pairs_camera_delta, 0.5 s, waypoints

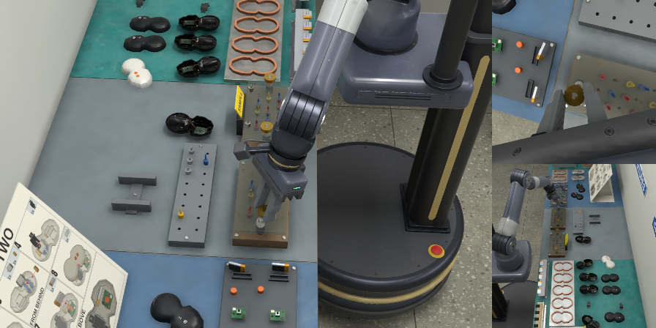R 36 85 1281, -26 75 61, -45 -65 61, 27. Base. Camera 1902, 0 -67 -74

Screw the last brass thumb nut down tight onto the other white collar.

position x=-6 y=+3 z=+4 grip=-27 | base forward=+0 left=+0 turn_left=+0.0
